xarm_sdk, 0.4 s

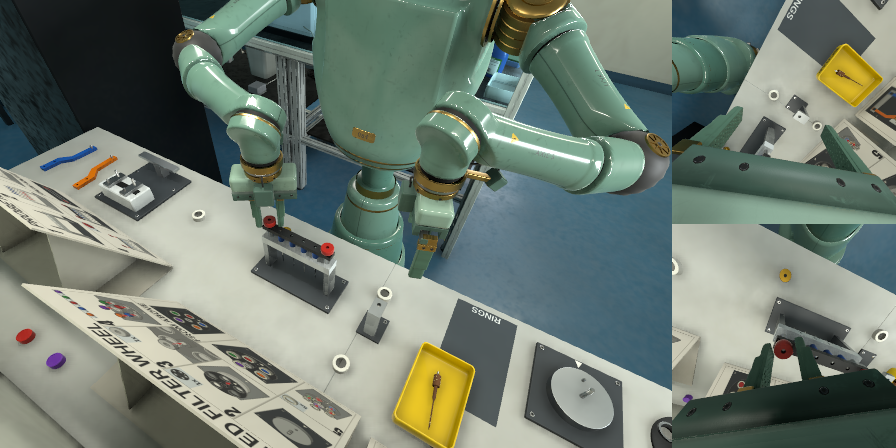R 454 -45 149, 0 0 -100, -58 81 0, 31. L 411 230 212, 1 0 -100, 93 37 1, 110. Base. Camera 809 280 642, -61 -31 -73, -50 87 5
right.set_servo_cartesian([453.7, -44.5, 149.1, 179.8, -0.1, -144.4])
right.set_gripper_position(239)
left.set_servo_cartesian([410.9, 229.5, 212.2, 179.5, 0.3, 111.7])
left.set_gripper_position(848)
base.move(0.0, 0.0, 0.0)

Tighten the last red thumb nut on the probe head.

right.set_servo_cartesian([453.2, -44.5, 148.7, 179.8, 0.1, -94.5])
left.set_servo_cartesian([410.9, 229.2, 212.1, 179.5, 0.4, 111.7])
left.set_gripper_position(850)
base.move(-0.1, 0.0, 0.0)
